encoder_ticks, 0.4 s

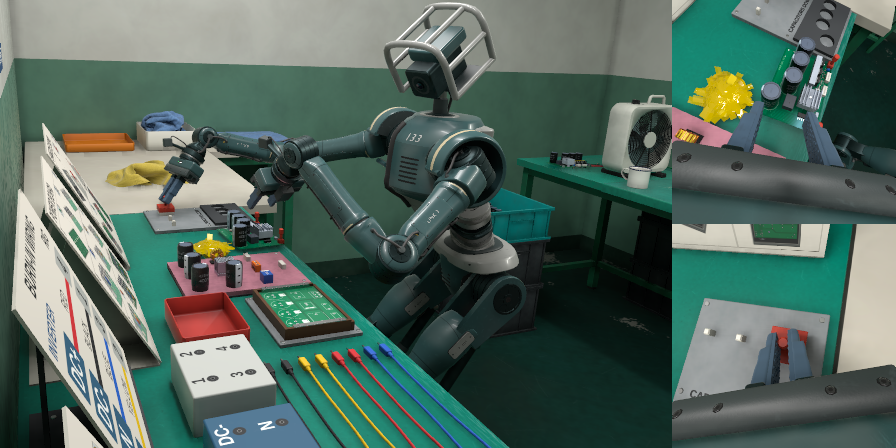R joints 69 35 -48 58 -109 66 -19, 705 -285 55, 55 31 -77, 49 -87 0, 11. L joints 53 29 -32 107 -105 87 -13, 498 64 132, 27 -66 -70, -93 -37 -1, 46. Torso joints 262. Base. Camera 768 1534 528, -28 -92 -28, -96 28 5
2828,2447,1507,2704,804,2799,1837,11,2656,2381,1685,3267,857,3034,1898,46,262,0,0,2048

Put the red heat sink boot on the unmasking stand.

2824,2445,1508,2697,808,2795,1825,0,2656,2381,1685,3266,857,3034,1898,46,262,0,0,2048
